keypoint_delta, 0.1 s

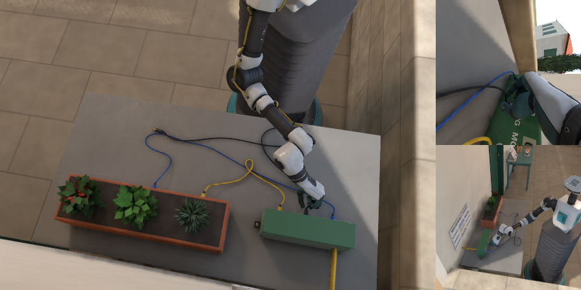R 263 1220 237, -11 81 -58, 98 0 -19, 4, tips 15 32 124, 16 60 124, 6 43 74, -10 40 65, -21 39 59. Base. Camera 2075, -3 93 36, 100 4 0

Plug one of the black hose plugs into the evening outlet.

R500500500504500500495500501t500502501i500499501m500500501r500500501l500500501 B500500500
